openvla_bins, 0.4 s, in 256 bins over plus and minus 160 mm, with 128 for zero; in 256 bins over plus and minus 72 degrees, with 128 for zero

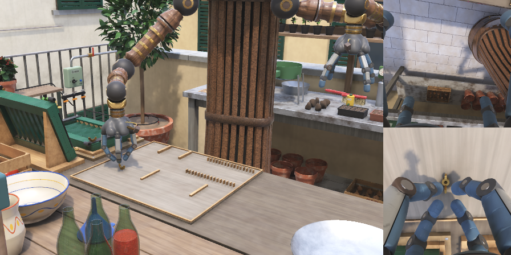R -302 123 1774, -1 95 31, -99 3 -12, 26, tips 0 -23 179, 23 0 179, 0 22 179, -23 0 179. L 590 -174 1608, -1 95 31, -95 9 -29, 195, tips 0 110 179, 110 0 179, 0 -110 179, -110 0 179. Base. Camera 728, 1 -95 -31

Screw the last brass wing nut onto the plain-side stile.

133 149 132 128 130 129 34 128 128 128 128 128 128 128 128 128 128 128 128 128 128 128 128 128 128 255 128 128 128 128 128 128 128 128 128 128 128 128 128 128 128
